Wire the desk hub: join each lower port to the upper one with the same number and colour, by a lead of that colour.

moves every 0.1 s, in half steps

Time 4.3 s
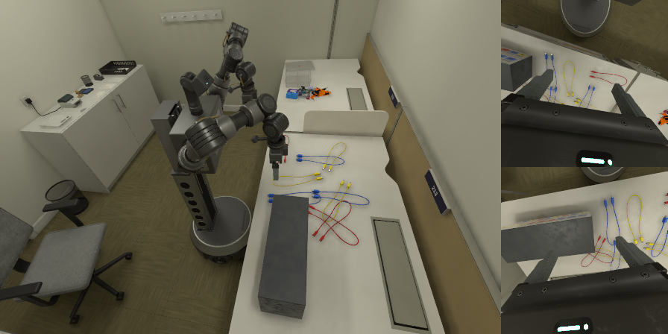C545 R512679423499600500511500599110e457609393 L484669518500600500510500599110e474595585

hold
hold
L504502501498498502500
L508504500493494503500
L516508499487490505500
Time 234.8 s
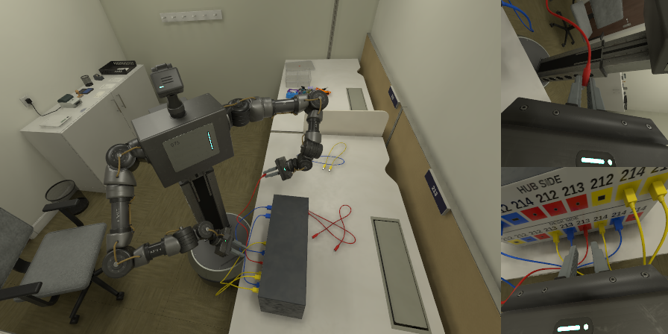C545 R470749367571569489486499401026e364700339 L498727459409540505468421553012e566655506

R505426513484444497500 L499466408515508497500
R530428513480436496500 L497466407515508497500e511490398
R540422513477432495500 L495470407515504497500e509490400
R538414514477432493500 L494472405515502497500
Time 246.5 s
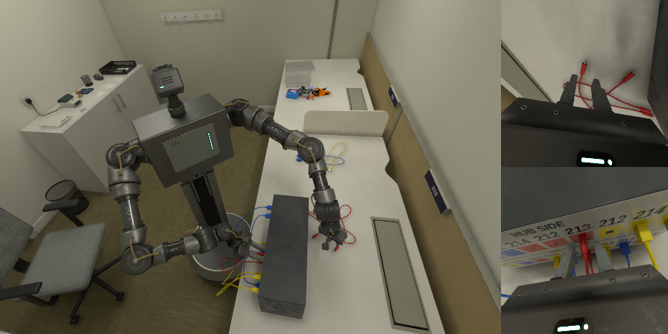C545 R490751363570570486481500402035e383698340 L575763381525597504428515568028e547660427

R498498502
hold
R500496502 L502504502
R485484505 L506522501
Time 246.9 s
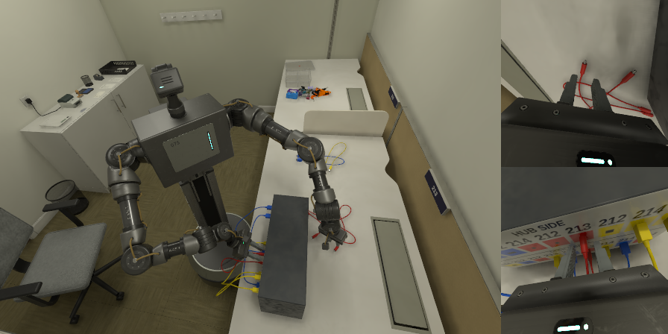C545 R490751364570570486481500402035e383698340 L575763381525597504428515568028e547660427

R463466509 L509544498
R438450511 L511564496
R426446513 L513568495
R428454511 L515562499
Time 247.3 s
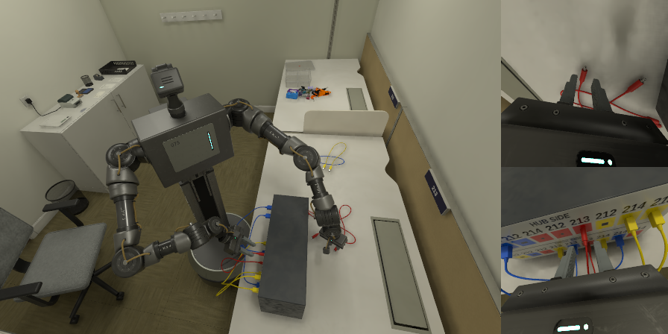C545 R482744365571570486481500402035e377694337 L577772381524597505428515568028e542670424

R443468510 L512550501
R468482507 L508530502
hold
hold
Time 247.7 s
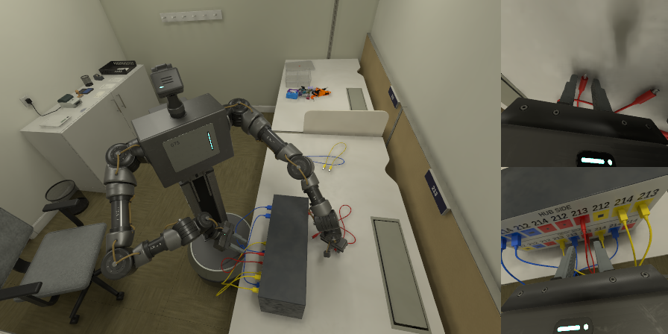C545 R472738367570570486481500402035e372692334 L579781381525597504428515568028e537677422

R500500500
hold
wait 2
R498500500
hold
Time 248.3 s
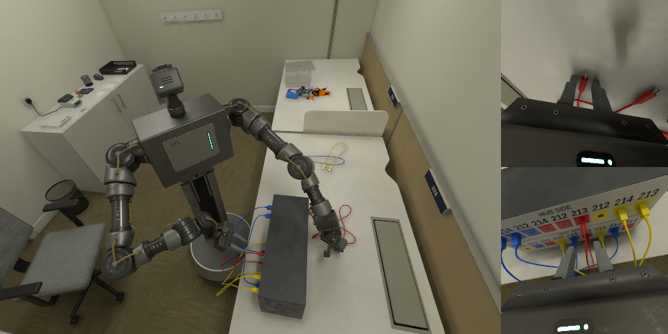C545 R472738367570570486481500402035e372691334 L579781381525597504428515568028e537677422

hold
hold
L500500500500500500472
hold
hold
